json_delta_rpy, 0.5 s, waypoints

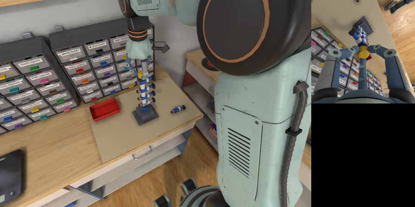R 476 9 304, 1 0 -100, -41 91 0, 24, tips 0 -20 146, 18 10 146, -18 10 146. Base. Head -28 52. Camera 42 175 693, 55 -29 -78, -47 -88 0

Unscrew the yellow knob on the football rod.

{"arm": {"position": {"x": 0.3, "y": 0.0, "z": 1.0}, "rotation": {"roll": -0.4, "pitch": 0.0, "yaw": 52.1}, "grip": 0.07, "thumb": {"thumb_x": 0.0, "thumb_y": 11.7, "thumb_z": -6.0}, "index": {"index_x": -14.3, "index_y": -10.6, "index_z": -8.0}, "middle": {"middle_x": 16.6, "middle_y": -6.6, "middle_z": -8.0}}, "base": {"forward": -0.1, "left": -0.2, "turn_left": 0.0}}
